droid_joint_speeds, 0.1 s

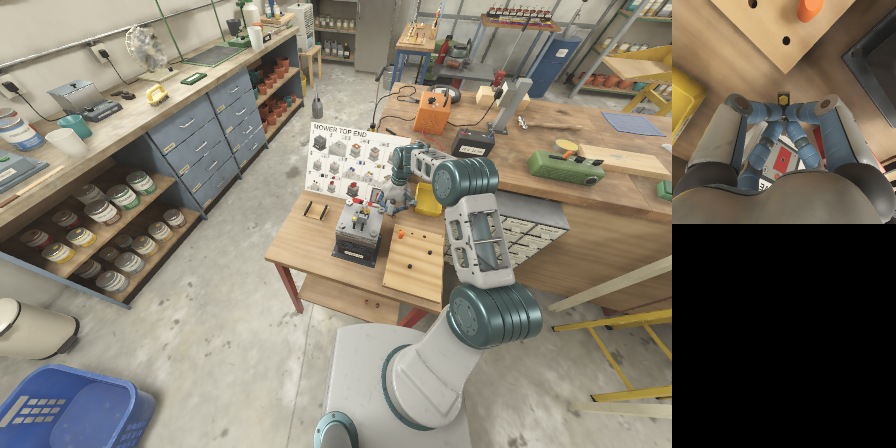R joints 39 -57 53 70 0 57 -62, 656 49 37, 0 0 -100, 17 98 0, 14, tips 0 -17 155, 16 0 155, 0 16 155, -16 0 155. Torso joints 580. Base. Camera 14 175 748, 60 10 -80, 16 -99 0

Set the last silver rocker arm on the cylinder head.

[-0.06, -0.03, -0.57, 0.13, 0.02, 0.42, 0.64, 1.00, 0.000, 0.000, 0.000, 0.000, 0.000, 0.000, 0.000, 0.000, 0.000, 0.000, 0.000, 0.000, 0.000, 0.000, 0.000, 0.00]
